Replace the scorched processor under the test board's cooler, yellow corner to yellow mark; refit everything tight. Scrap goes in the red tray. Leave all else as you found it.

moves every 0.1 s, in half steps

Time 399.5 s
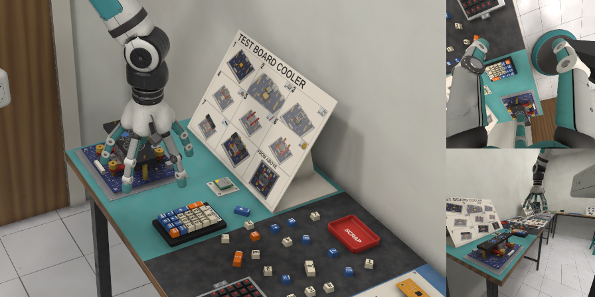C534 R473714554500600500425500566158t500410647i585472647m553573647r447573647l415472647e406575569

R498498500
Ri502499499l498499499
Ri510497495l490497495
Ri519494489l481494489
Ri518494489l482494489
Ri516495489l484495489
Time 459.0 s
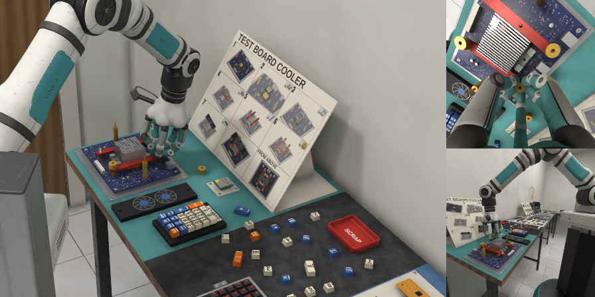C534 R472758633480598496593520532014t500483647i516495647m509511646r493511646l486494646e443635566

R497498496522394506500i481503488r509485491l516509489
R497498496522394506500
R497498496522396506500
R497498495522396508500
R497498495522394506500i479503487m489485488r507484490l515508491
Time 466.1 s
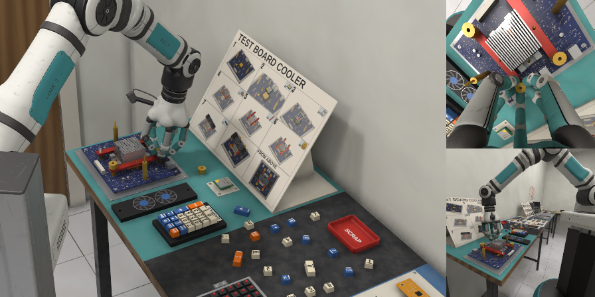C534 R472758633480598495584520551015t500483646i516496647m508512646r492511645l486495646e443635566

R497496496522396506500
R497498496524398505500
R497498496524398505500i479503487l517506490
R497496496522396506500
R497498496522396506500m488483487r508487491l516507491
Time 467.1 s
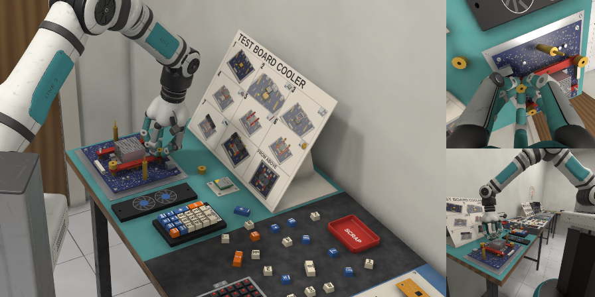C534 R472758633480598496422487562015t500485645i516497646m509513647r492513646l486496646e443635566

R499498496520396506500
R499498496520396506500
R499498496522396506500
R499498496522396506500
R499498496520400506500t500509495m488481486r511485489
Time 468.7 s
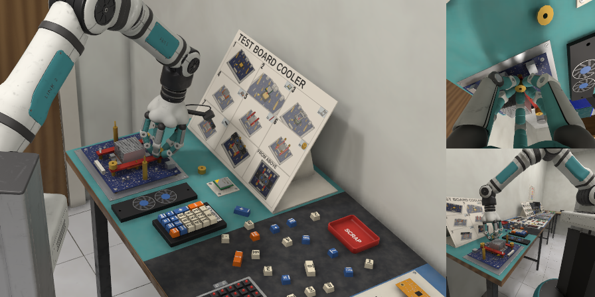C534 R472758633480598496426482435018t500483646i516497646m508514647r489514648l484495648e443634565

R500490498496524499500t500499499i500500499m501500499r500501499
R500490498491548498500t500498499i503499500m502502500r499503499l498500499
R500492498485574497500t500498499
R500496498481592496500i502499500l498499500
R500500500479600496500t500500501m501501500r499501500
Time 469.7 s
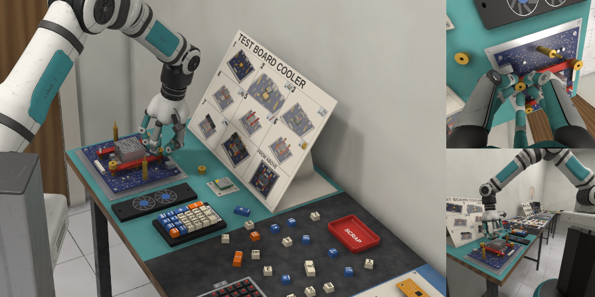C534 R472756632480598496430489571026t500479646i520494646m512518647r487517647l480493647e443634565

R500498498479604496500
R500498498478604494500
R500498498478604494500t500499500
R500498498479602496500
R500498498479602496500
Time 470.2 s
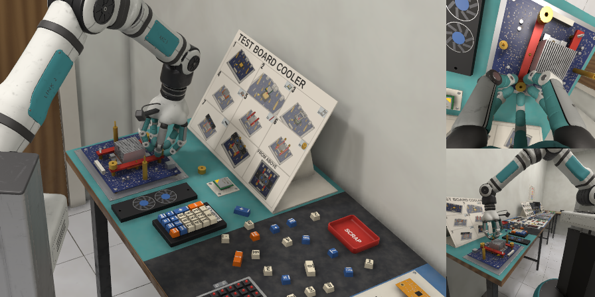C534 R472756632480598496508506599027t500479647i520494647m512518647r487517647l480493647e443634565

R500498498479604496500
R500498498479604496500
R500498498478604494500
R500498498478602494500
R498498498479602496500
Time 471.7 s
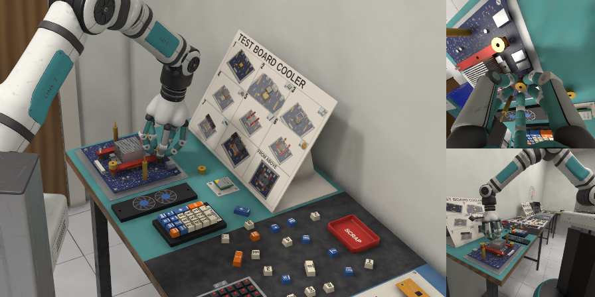C534 R472757632480598496564510424027t500478647i520494647m512518647r487517647l480493647e443634565

R500502498t500504500i497501500m498497500r502497500l504502500
R500506498t500505500i495501500m497495500r503496500l505502500
R500504498500498500500t500505500r503496500l505502500
Rt500505500i495501500m497495500r503496500l506502500
Rt500500499i500500499m496495500r503496500l501500500
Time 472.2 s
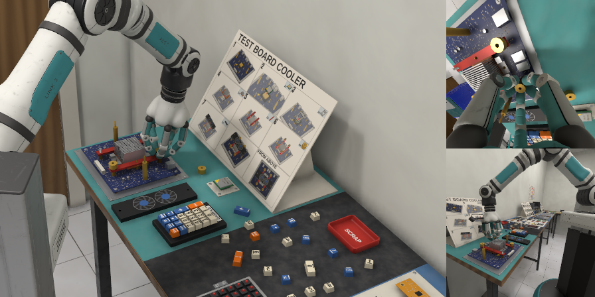C534 R472758633480598496565510425018t500483647i517495648m510514648r490514647l484495648e443635566

R500500498502496502500t500502499i498501499m498498499r501499499l503501498
R500500498505478503500t500507496i491503495m494492494r505493495l510503494
R500500498509454502500t500512494i484505491m491487490r508489491l516506490
R500498498515428503500t500515492i481505489m489484488r511486489l520507488
R498498498521408504500
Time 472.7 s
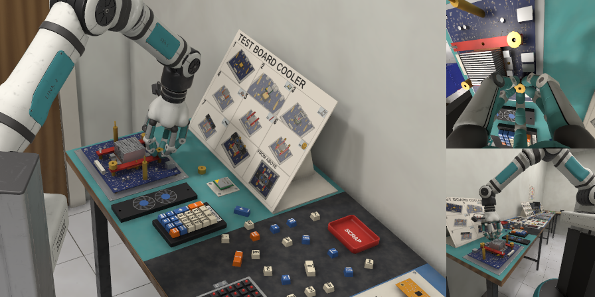C534 R472758633480598496589517458015t500483647i516496646m508512647r491512646l485495647e443635566

R498498498522398506500r510487491
R498496498522396506500m490484489r509487491
R500496498522396506500i481503489l518507489
R499496496522398506500
R497498496522398506500
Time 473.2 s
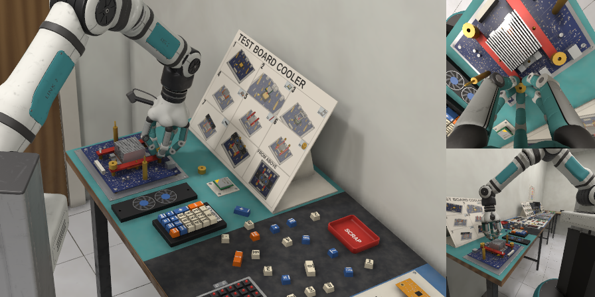C534 R472758633480598495584520550015t500483647i516496647m509512647r492512645l486494646e443635566

R497498496522396506500
R497496496522396506500i480503488r508487492l516508490
R497498496522396506500
R497498496522396506500m490483488
R497498496522396506500
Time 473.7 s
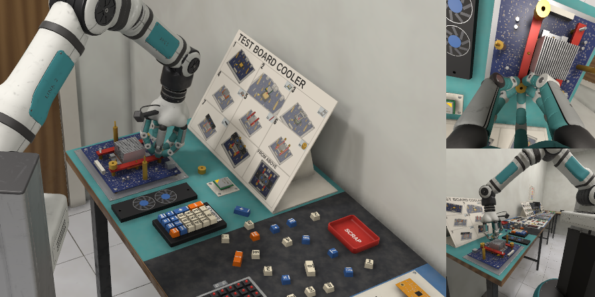C534 R472758633480598495505506600015t500484646i516496647m510512647r493513646l486496646e443635566

R499498496522398506500
R499498496522398508500i479503487m489482487r507485491l515506491
R499498496522396508500
R497498496522396506500
R497498496522396506500t500512493l515504492
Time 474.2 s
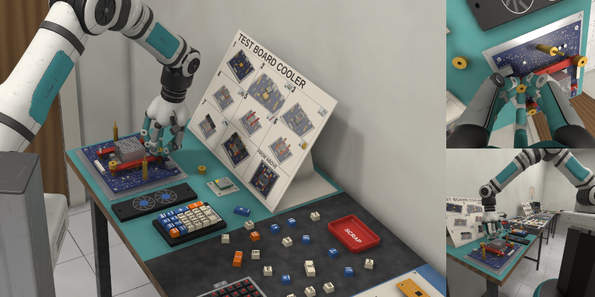C534 R472758633480598496422487562015t500485646i516496647m510513648r492513646l486497645e443635566

R499498494522396506500
R499498494522396506500t501511494m487482486r509484490l515503492
R499498496522398506500
R499498496520398506500
R499498496520400506500t501511494i481502489m487481485r511484488l516504491
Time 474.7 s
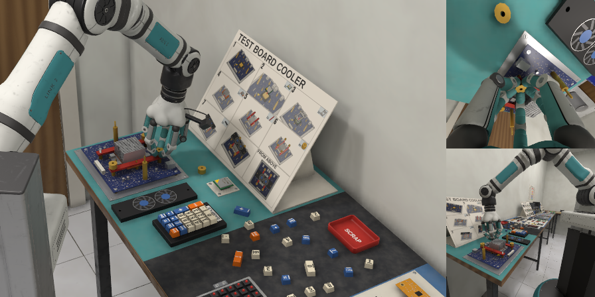C534 R472758633480598496407480470015t500485645i515497646m509513647r490513647l485496646e443635565

R499500496517414505500
R499500496513436503500
R499498496507464503500
Ri482501490m489482486r512484487l517506490
hold
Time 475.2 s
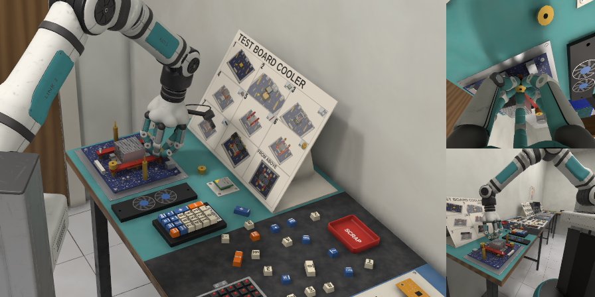C534 R472758633480598496426482435015t500485646i515497646m508513647r490513647l485495647e443635565

hold
Rt500506497i491501495m494491494r507492494l509503495
R499496496t500501500i499500500m500500501r500500501l501500500
R499494496t500499500i501500500m500501500r499500500l499500500
R499492496498504500500r500500499
R500492498496524499500t500500499i501500499m500500499r500500499l500500499
R500490498491548498500t500500499m501501499r500501499l500500499
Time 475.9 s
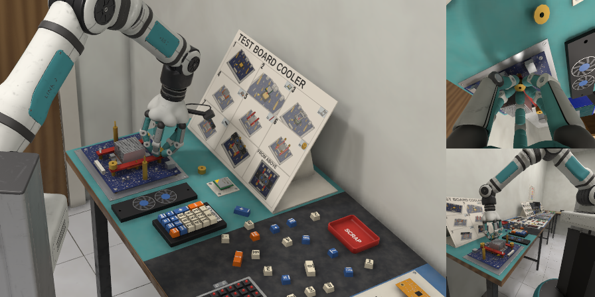C534 R472757632480598495422481440019t500482646i516496646m509514647r489514647l483494648e443634565

R500492498485574497500t500497499i503499500m503503500r498503500l497499499
R500496498481594496500m502503500
R500500498479602496500t500498500
R500498498479602496500i501499500m502502500r499502500l498499500
R500498500479604496500t500500501l499500500
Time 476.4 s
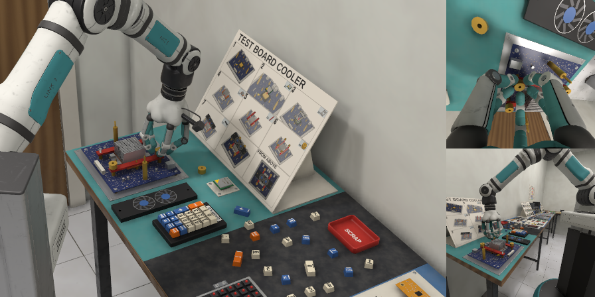C534 R472756632479598496404481520026t500479646i519495646m511517647r487517647l480493647e443634565

R500498500478604494500i501498501
R500498498478602494500t500499501
R498498498478602494500r501500500
R500498498479604496500m500499500
R500498498479604496500
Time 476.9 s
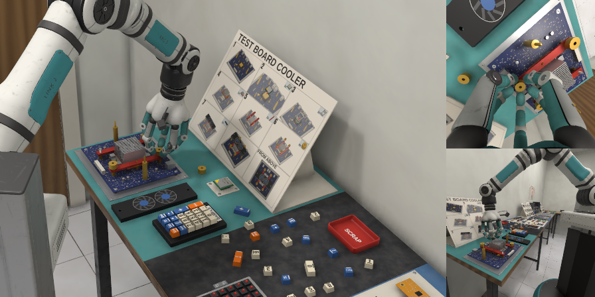C534 R472756632480598496461496592027t500479647i520493647m513518647r487518647l479493647e443634565

R500498498479604496500
R500498498478602494500
R500498498478602494500
R500498498479604496500
R500498498479604496500
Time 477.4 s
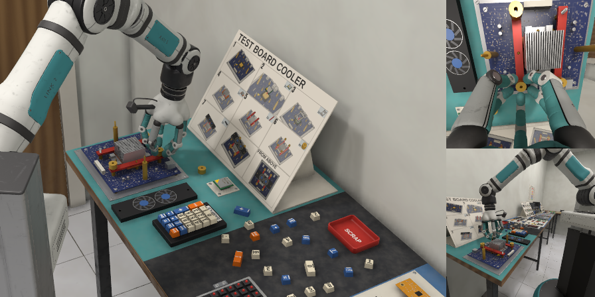C534 R472756632480598496553515584027t500479647i520493647m513517647r487518647l479493647e443634565

R500498498479604496500
R498498498478602494500
R500498498478602494500
R500498498478604494500
R500498498479604496500
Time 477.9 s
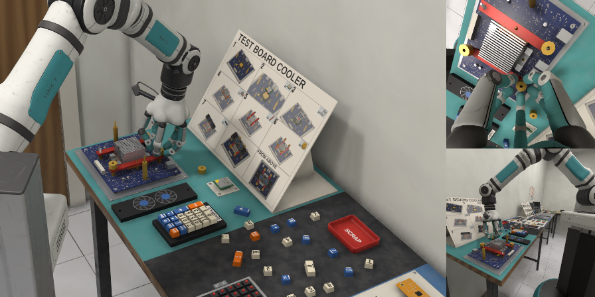C534 R472756632480598495598520502027t500479647i520493647m513517647r487518647l479493647e443634565

R500498498479602496500
R500498498481600496500
R500500498483584495500
R500502498487564497500
R500502498493536497500
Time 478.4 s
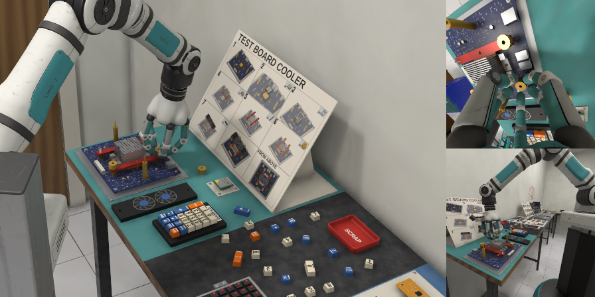C534 R472757632479598496568511428027t500479647i520493647m513517647r487518647l479493647e443634565

R500500498
hold
hold
R498502498t500504500i496501500m498497500r503496500l503501500
R498506498t500505500i495502500m497496500r503495500l505501500
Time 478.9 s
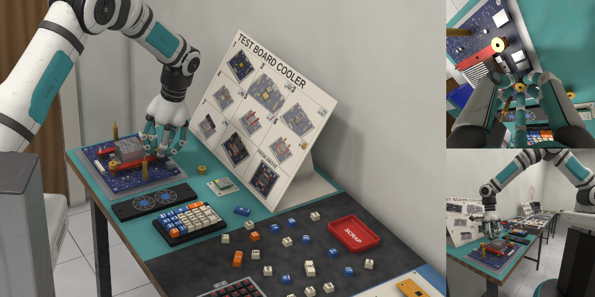C534 R472757632480598496564510424026t500479647i520494647m512517647r488517647l480494647e443634565

R500504498500498500500t500505500i495502500m497496500r504495500
Rt500505500m496495500r504494500l505502500
Rt500500499i500500499m496495499r501498499l505502499
R500500498500496502500t500504498i494502497m497496497r504495497l504502498
R500500498504478501500t500509495i487504493m493491493r508490492l511503493
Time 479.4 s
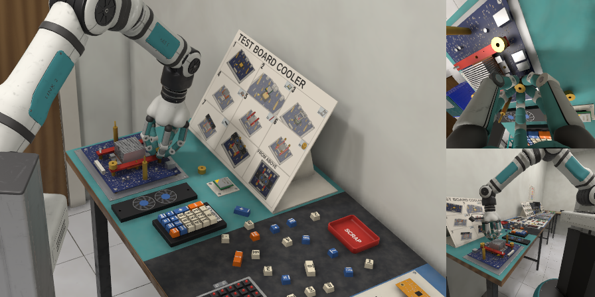C534 R472758632479598496566511426017t500482647i517495647m509513648r491513648l484494647e443635566

R500500498511454502500t500514493i481506489m490486489r511485489l516505489
R500498498515428503500t500514492i481506489m490485489r512484488l518506489
R500496498519408504500l517507489
R498496498522398506500t500514492i481504489r511485489
R497496496522396506500
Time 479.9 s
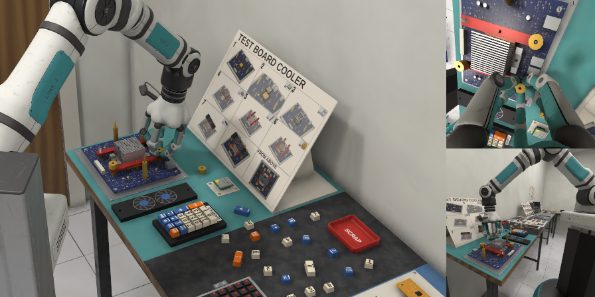C534 R472758633480598496598520495015t500483647i516496647m508512646r492512646l485494646e443635566

R499498496522396506500l516508490
R497496496522398506500
R497496496522398506500
R497498496522396506500r509485490l514507491
R497496496522396506500
